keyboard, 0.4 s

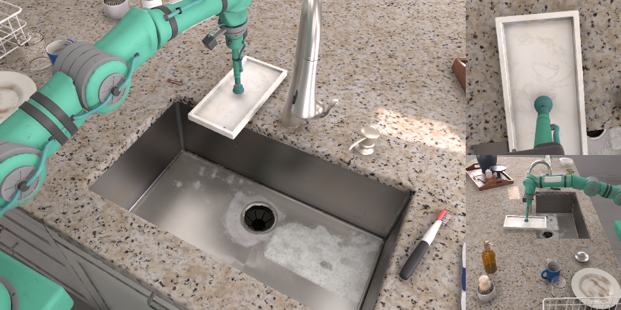R 15 743 882, 7 99 9, 89 -2 -46, 40. Camera 1019, 0 76 65, 100 0 0

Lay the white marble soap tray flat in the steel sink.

> d2 f5 s1 x40
